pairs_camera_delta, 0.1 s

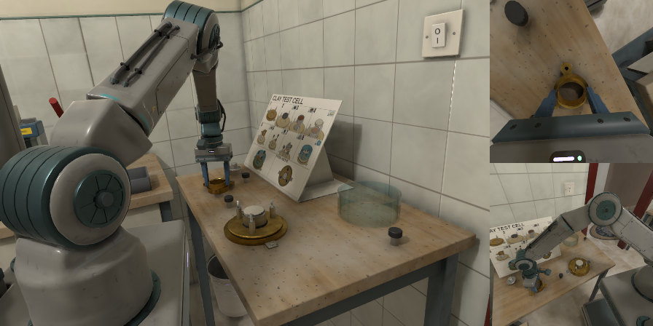R -89 59 994, 9 95 28, -99 4 17, 58. Base. Camera 372, -9 -95 -30

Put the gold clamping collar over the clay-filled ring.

position x=+1 y=-13 z=-12 grip=-7 | base forward=+0 left=+0 turn_left=+0.0
